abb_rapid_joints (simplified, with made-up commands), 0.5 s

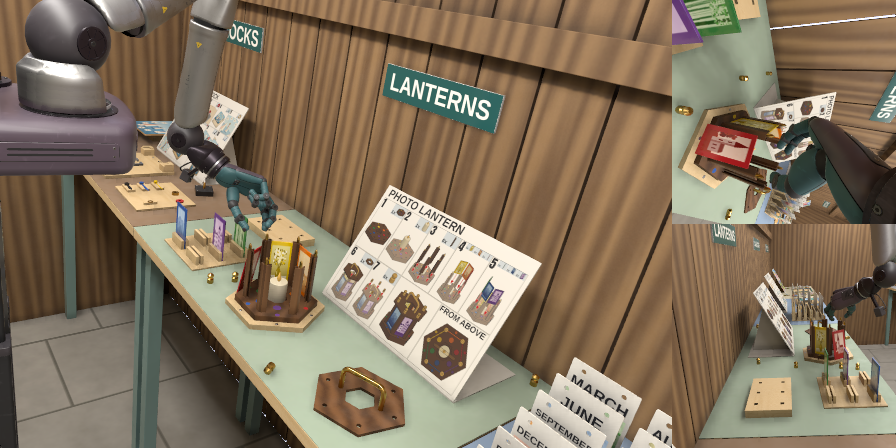R joints -29 66 10 117 73 -66 -64, 424 62 177, 6 -74 -67, 99 11 -3, 35, tips 15 21 124, 24 71 126, 6 71 126, -10 40 66, -22 39 59. Torso joints 976. Base. Camera -32 -948 646, 51 78 -37, 86 -49 16
MoveAbsJ [-28.7,65.6,9.8,116.9,72.7,-65.6,-64.0], v10, fine, tool0;
g_MoveTo 34.9;
Set_thumb [14.8,21.2,124.4];
Set_index [23.8,71.2,125.5];
Set_middle [6.4,71.0,125.5];
Set_ring [-10.1,39.9,65.9];
Set_little [-21.5,38.9,59.5];
Set_torso [976.2];
Set_base [0.0,0.0,0.0];

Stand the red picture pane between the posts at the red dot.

MoveAbsJ [-19.8,62.0,14.0,112.8,84.9,-58.1,-63.0], v80, fine, tool0;
g_MoveTo 27.0;
Set_thumb [15.3,23.0,124.1];
Set_index [22.9,68.7,125.3];
Set_middle [6.4,67.7,125.2];
Set_ring [-10.0,40.0,66.2];
Set_little [-21.5,38.9,59.8];
Set_base [0.0,-0.1,0.0];
